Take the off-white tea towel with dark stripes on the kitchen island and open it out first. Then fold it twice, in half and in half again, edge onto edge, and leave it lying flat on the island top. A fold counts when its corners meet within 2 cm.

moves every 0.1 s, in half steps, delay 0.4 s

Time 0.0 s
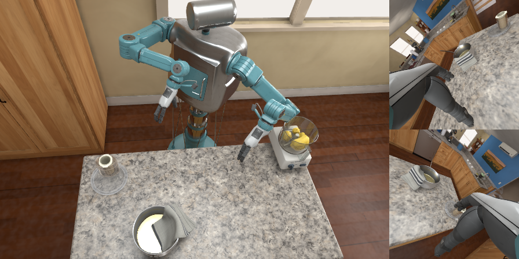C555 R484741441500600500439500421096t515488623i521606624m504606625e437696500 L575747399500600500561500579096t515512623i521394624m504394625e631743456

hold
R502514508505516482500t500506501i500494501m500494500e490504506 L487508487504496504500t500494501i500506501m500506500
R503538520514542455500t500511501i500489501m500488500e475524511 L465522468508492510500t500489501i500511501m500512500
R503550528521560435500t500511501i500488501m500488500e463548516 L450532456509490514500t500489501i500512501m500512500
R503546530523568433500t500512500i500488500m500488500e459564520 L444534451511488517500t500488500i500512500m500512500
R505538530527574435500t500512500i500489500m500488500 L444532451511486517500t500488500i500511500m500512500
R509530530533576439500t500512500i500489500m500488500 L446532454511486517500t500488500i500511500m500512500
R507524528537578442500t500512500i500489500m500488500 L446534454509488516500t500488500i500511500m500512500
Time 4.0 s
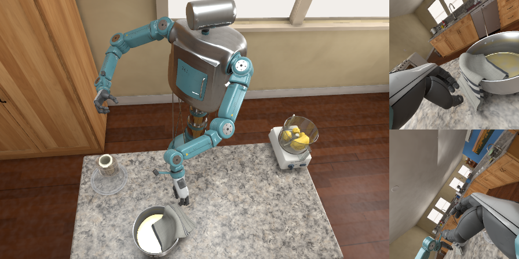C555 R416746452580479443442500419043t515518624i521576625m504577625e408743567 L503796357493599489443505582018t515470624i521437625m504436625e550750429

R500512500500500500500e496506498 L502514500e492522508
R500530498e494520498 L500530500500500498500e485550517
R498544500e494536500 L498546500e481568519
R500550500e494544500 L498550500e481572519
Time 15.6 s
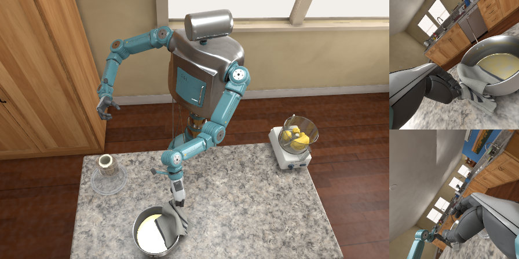C555 R416758452580479443442500418043t515518624i521576625m504577625e406754567 L501790353503600492460508591000t518456623i523446626m508449625e540761430

L498390502478514493500
L496392504478516491500
L494392504478516493500
L494390504476514493500
L494390508476514493500e507470482
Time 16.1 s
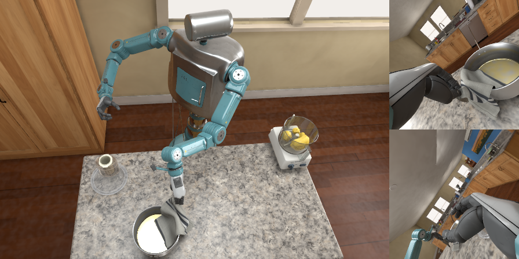C555 R416758452580479443442500418043t515518624i521576625m504577625e406754567 L501781353504599486464515592000t518456623i523446626m508449625e541761429

L493392512478516493500
L493404516476518497500
L493418518472520503500
L493424518470522505500
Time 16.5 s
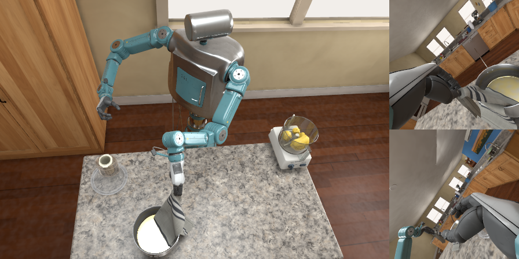C555 R416758452580479443442500418043t515518624i521576625m504577625e406754567 L500757353507595469476532592000t518456623i523446626m508449625e542757427

L493426518470522505500
L493426520470522505500
L491426522472524505500
L491426524472524505500e525496489
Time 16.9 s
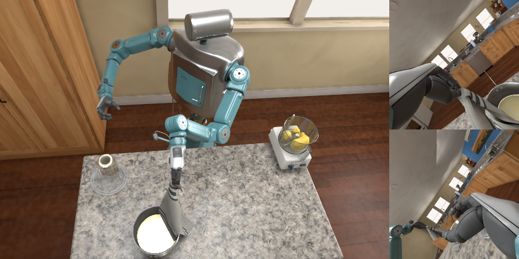C555 R416758452580479443442500418043t515518624i521576625m504577625e406754567 L498736355504587451488549586000t518456623i523446626m508449625e545753424

L491426524470522507500e527494489
L491426524470522507500
L491426524470524505500
L491426524470524505500
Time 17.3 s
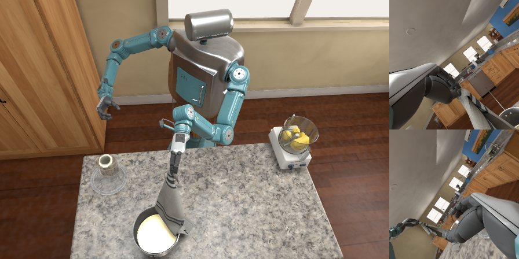C555 R416758452580479443442500418043t515518624i521576625m504577625e406754567 L496720359491574434500566575000t518456623i523446626m508449625e549753423

L489426524470524507500
L489428526470522507500
L487430527470522505500
L485432529470524505500i496525487e518488491
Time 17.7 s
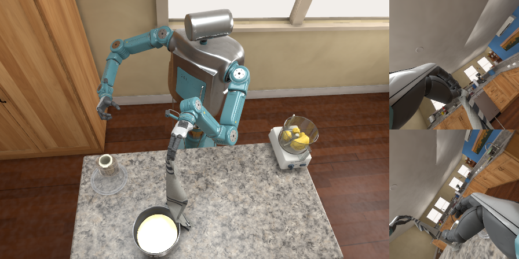C555 R416758452580479443442500418043t515518624i521576625m504577625e406754567 L494703363477558422508581558000t518456623i523446626m508449625e554752420

L485436529472524509500e518486491
L485440529477526513500
L487444529483528517500
L485446529485530521500
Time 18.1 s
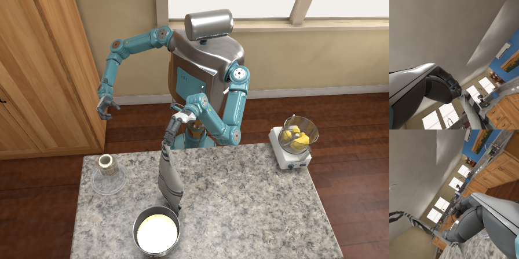C555 R416758452580479443442500418043t515518624i521576625m504577625e406754567 L491687369461539416513592537000t518456623i523446626m508449625e557750419

L483448529485530521500
L481450531485528521500
L481450531485528519500
L479452533483530519500
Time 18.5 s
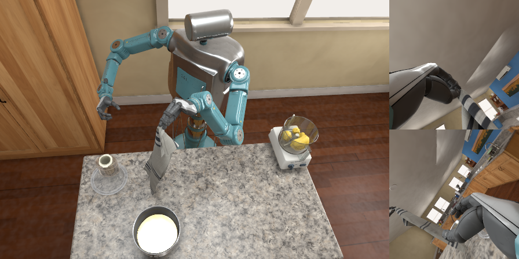C555 R416758452580479443442500418043t515518624i521576625m504577625e406754567 L487673375443520420509598518000t517456623i522446626m508449625e559747417

L478452535483530521500
L479454533485528521500
L479454533485528521500
L479456531485528519500
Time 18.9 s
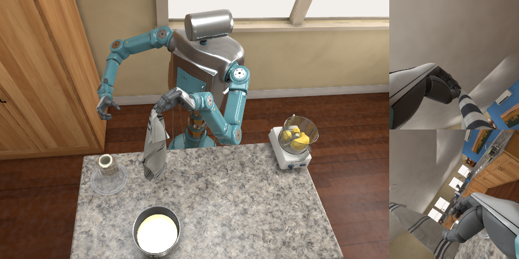C555 R416758452580479443442500418043t515518624i521576625m504577625e406754567 L482662382426502433497600507000t517456623i522445626m508449625e557746418

L479458531485528519500
L479462529485530519500
L479462529485530521500
L477460533487526519500
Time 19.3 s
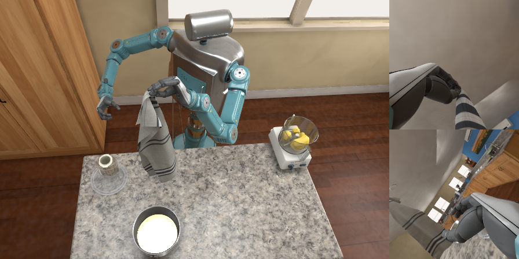C555 R416758452580479443442500419043t515518624i521576625m504577625e406754567 L477651390415483451482598498000t517456623i522445626m508449625e551745418

L472454539491524518500
L470454543495522518500
L468456545497520518500
L468462543499520516500
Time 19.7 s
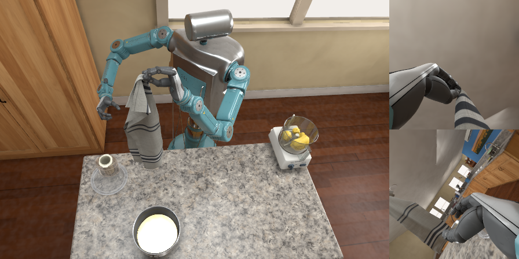C555 R416758452580479443442500419043t515518624i521576625m504577625e406754567 L472642397410466472467594493000t517456623i522445626m508449625e545741419

L472466539499520516500
L474470537499520516500
L474472537499518514500
L483482523500512510500
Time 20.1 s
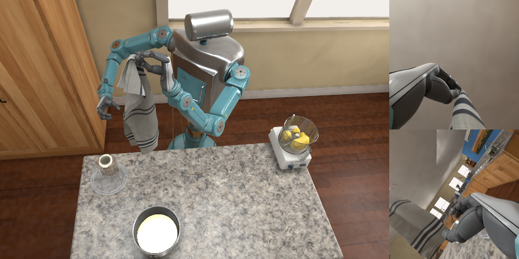C555 R416758452580479443442500419043t515518624i521576625m504577625e406754567 L466632407412454489454589495000t517456623i522445626m508449625e534735423

hold
hold
hold
hold
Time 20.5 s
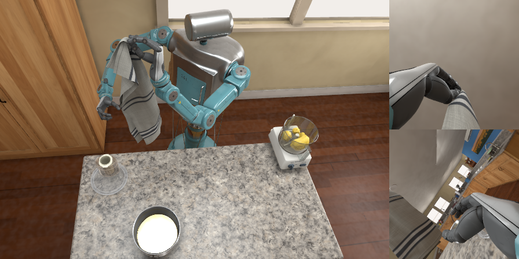C555 R416758452580479443442500419043t515518624i521576625m504577625e406754567 L460625415417444502444583502000t517456623i522445626m508449625e524730429

L498500502
hold
hold
hold
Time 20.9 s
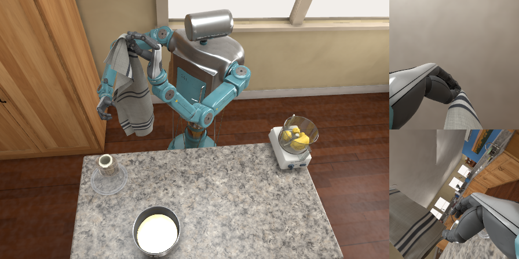C555 R417758452580479443442500418043t515518624i521576625m504577625e406754567 L460624416418442503442582503000t517456623i522445626m508449625e522729430

hold
hold
hold
hold
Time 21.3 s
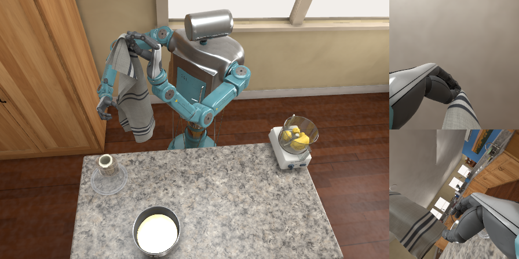C555 R416758452580479443442500418043t515518624i521576625m504577625e406754567 L460624417418442503442582503000t517456623i522445626m508449625e522729430

hold
hold
hold
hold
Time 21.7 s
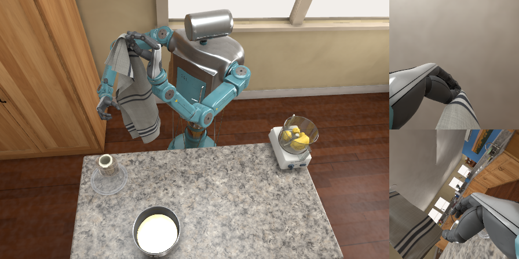C555 R416758452580479443442500418043t515518624i521576625m504577625e406754567 L460624417418442503442582503000t517456623i522445626m508449625e522729430

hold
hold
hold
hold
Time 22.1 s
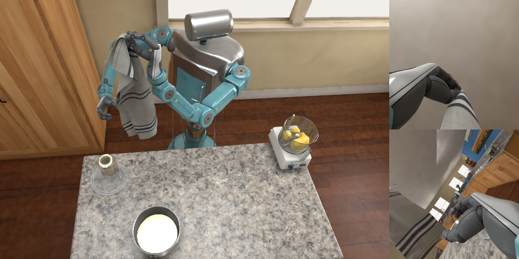C555 R416758452580479443442500418043t515518624i521576625m504577625e406754567 L460624417418442503442582503000t517456623i522445626m508449625e522729430

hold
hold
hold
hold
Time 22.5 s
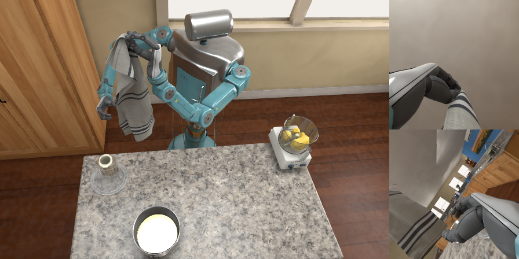C555 R416758452580479443442500418043t515518624i521576625m504577625e406754567 L460624417418442503442582503000t517456623i522445626m508449625e522729430

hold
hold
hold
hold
